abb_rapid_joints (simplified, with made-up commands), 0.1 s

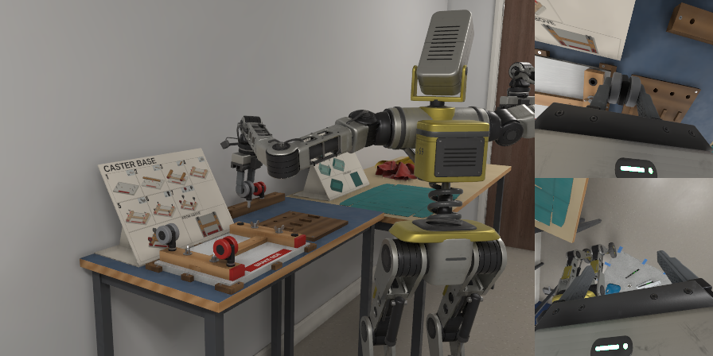R joints 24 108 0 115 -64 104 -156, 291 -408 319, 0 0 -100, 0 -100 0, 110. L joints 116 125 -103 115 76 -99 39, 206 563 145, 9 10 -99, 75 -66 0, 41. Torso joints 402. Base. Camera -1447 665 506, 98 -10 -19, -11 -99 0
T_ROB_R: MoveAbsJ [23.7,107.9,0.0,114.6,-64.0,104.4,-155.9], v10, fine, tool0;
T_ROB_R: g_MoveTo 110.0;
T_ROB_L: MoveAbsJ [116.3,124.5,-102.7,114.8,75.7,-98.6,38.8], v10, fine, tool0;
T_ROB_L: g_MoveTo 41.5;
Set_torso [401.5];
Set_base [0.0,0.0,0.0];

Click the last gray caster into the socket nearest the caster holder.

T_ROB_R: MoveAbsJ [23.6,107.9,0.1,114.5,-64.1,104.4,-155.9], v10, fine, tool0;
T_ROB_L: MoveAbsJ [110.6,130.8,-97.0,112.7,77.0,-97.1,29.9], v400, fine, tool0;
T_ROB_L: g_MoveTo 31.2;
